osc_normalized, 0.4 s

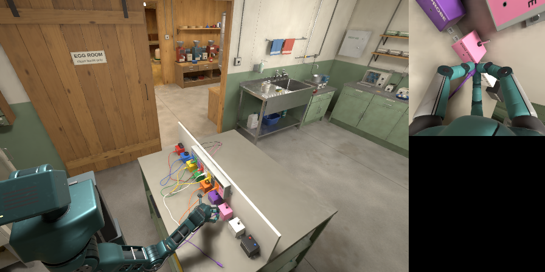R 22 609 965, 3 82 -57, 88 25 41, 7, tips 0 -14 153, 7 4 150, -13 7 152. Base. Camera 521 170 1943, -69 46 -56, 54 84 3

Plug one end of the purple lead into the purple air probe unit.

[0.000, 0.021, -0.008, 0.000, 0.000, 0.000, 1.00, 0.000, 0.000, 0.000, 0.000, 0.000, 0.000, 0.000, 0.000, 0.000, 0.000, 0.000, 0.000]
